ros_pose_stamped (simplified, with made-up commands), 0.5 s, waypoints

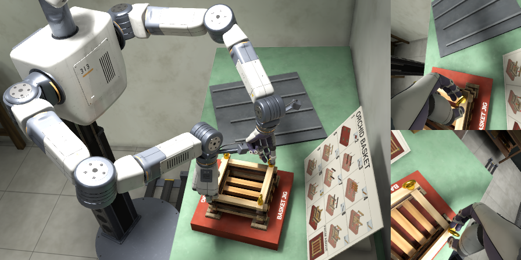R 524 -48 181, -23 41 -88, 31 -83 -47, 18, tips 15 30 124, 24 63 126, 6 64 125, -10 40 66, -21 39 59. L 637 129 179, 37 -30 -88, 76 -45 47, 18, tips 15 -30 125, 24 -64 125, 7 -63 126, -10 -40 66, -21 -39 60. Base. Camera 968 -679 1198, -43 57 -70, 86 49 -12
right_pose: {position: {x: 0.5244, y: -0.0476, z: 0.1809}, orientation: {x: -0.953, y: -0.179, z: 0.079, w: 0.230}}
right_gripper: {position: 0.0182}
right_thumb: {thumb_x: 0.0150, thumb_y: 0.0302, thumb_z: 0.1239}
right_index: {index_x: 0.0239, index_y: 0.0632, index_z: 0.1257}
right_middle: {middle_x: 0.0064, middle_y: 0.0636, middle_z: 0.1250}
right_ring: {ring_x: -0.0098, ring_y: 0.0402, ring_z: 0.0660}
right_little: {little_x: -0.0213, little_y: 0.0389, little_z: 0.0592}
left_pose: {position: {x: 0.6367, y: 0.1287, z: 0.1793}, orientation: {x: 0.846, y: 0.474, z: 0.090, w: 0.227}}
left_gripper: {position: 0.0180}
left_thumb: {thumb_x: 0.0150, thumb_y: -0.0305, thumb_z: 0.1246}
left_index: {index_x: 0.0241, index_y: -0.0636, index_z: 0.1251}
left_middle: {middle_x: 0.0065, middle_y: -0.0634, middle_z: 0.1255}
left_ring: {ring_x: -0.0099, ring_y: -0.0402, ring_z: 0.0660}
left_little: {little_x: -0.0209, little_y: -0.0386, little_z: 0.0599}
base: {forward: 0.0000, left: 0.0000, turn_left: 0.000}

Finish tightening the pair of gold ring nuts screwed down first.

right_pose: {position: {x: 0.5239, y: -0.0485, z: 0.1749}, orientation: {x: -0.956, y: -0.165, z: 0.076, w: 0.231}}
right_gripper: {position: 0.0167}
right_thumb: {thumb_x: 0.0150, thumb_y: 0.0321, thumb_z: 0.1244}
right_index: {index_x: 0.0239, index_y: 0.0607, index_z: 0.1257}
right_middle: {middle_x: 0.0064, middle_y: 0.0616, middle_z: 0.1255}
right_ring: {ring_x: -0.0100, ring_y: 0.0407, ring_z: 0.0660}
right_little: {little_x: -0.0215, little_y: 0.0388, little_z: 0.0590}
left_pose: {position: {x: 0.6363, y: 0.1281, z: 0.1745}, orientation: {x: 0.852, y: 0.464, z: 0.089, w: 0.227}}
left_gripper: {position: 0.0163}
left_thumb: {thumb_x: 0.0150, thumb_y: -0.0329, thumb_z: 0.1246}
left_index: {index_x: 0.0241, index_y: -0.0617, index_z: 0.1256}
left_middle: {middle_x: 0.0065, middle_y: -0.0605, middle_z: 0.1256}
left_ring: {ring_x: -0.0101, ring_y: -0.0405, ring_z: 0.0664}
left_little: {little_x: -0.0206, little_y: -0.0386, little_z: 0.0600}
base: {forward: 0.0003, left: -0.0006, turn_left: 0.000}
